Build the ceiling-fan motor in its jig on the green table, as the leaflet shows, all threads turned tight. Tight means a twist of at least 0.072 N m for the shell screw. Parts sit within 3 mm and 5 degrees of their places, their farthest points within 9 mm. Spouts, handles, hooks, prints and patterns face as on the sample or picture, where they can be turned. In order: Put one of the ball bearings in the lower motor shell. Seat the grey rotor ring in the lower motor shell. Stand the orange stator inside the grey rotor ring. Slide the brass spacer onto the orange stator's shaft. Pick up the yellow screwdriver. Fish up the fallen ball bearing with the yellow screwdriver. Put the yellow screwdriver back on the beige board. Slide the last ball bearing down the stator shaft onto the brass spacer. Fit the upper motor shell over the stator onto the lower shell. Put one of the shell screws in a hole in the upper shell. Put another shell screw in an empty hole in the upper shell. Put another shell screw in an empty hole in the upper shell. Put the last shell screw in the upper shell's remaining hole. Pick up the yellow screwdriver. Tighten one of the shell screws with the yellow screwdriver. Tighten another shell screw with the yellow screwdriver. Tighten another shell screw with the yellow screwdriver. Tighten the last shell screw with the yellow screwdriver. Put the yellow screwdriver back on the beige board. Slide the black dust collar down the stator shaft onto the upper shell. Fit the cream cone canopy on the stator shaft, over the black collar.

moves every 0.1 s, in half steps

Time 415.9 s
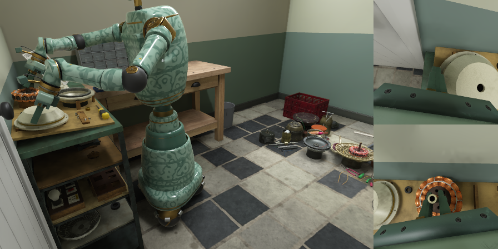C525 R302569520455578456425494566015e334528617 L351587447450582474455501590000e451550451

R507470502
hold
hold
hold
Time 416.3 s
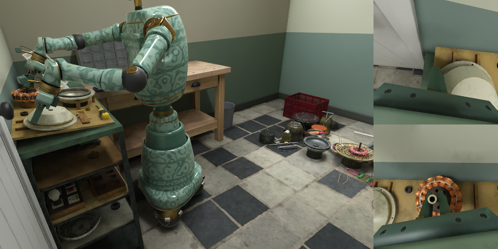C525 R302569520456578456425495566015e334528617 L351587447450582474455501590000e451550451

hold
hold
hold
hold
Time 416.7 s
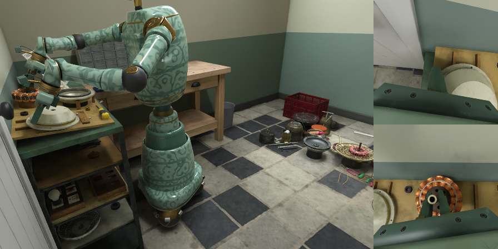C525 R302569520456578456425495566015e334528617 L351587447450582474455501590000e451550451

hold
hold
hold
hold
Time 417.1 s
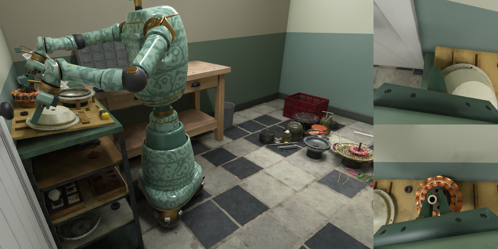C525 R302569520456579456425495566015e334528617 L351587447450582474455501590000e451550451

hold
hold
hold
hold
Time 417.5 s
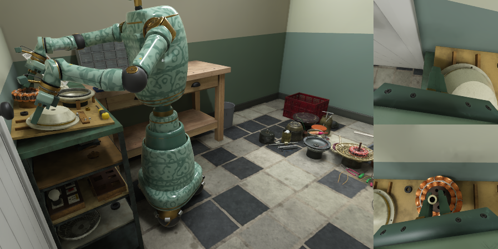C525 R302569520456579456425495566015e334528617 L351587447450582474455501590000e451550451

hold
hold
hold
hold
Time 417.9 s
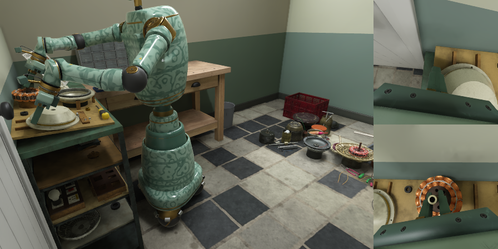C525 R302569520456579456425495566015e334528617 L351587447450582474455501590000e451550451

hold
hold
hold
hold
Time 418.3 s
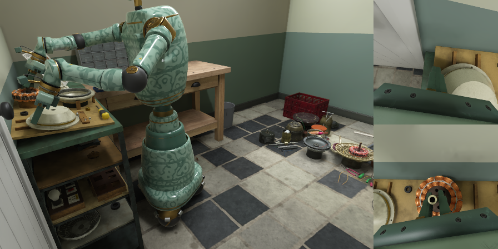C525 R302569520456579457425495566015e334527616 L352587447450582474455501590000e451550451

hold
hold
hold
hold
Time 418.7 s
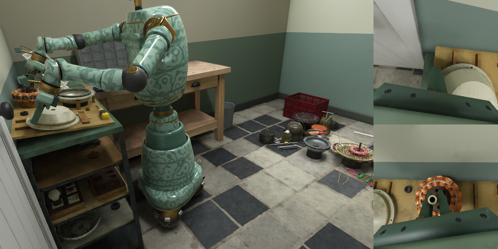C525 R302569520456579457425495566015e334527616 L352587447450582474455501590000e451550451

hold
hold
hold
hold
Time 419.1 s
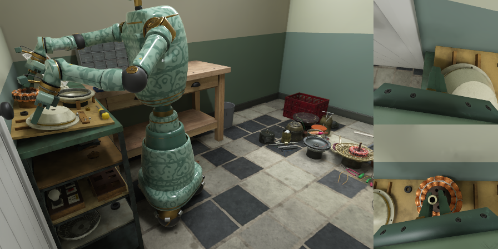C525 R302569520456579457425495566015e334527616 L352587447450582474455501590000e451550451

hold
hold
hold
hold
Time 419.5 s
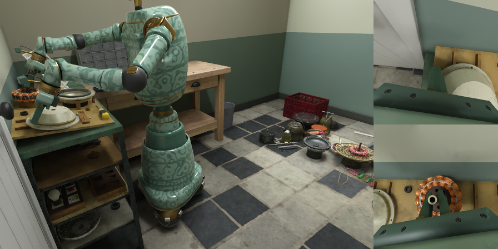C525 R302569520456579457425495566015e334527616 L352587447450582474455501590000e451550451

hold
hold
hold
R506472498
R506474498
